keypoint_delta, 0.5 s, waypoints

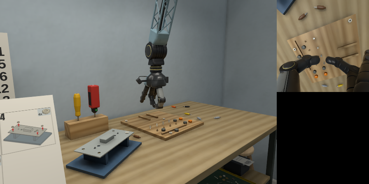R 83 244 972, 0 100 -1, -32 1 95, 15, tips 0 -20 158, 30 125 156, 0 18 161, -30 125 157. Camera 349, 0 17 99, 100 2 0

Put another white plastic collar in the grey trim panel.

R549543580493499504510499498t500500500i500500501m500500500r500501500
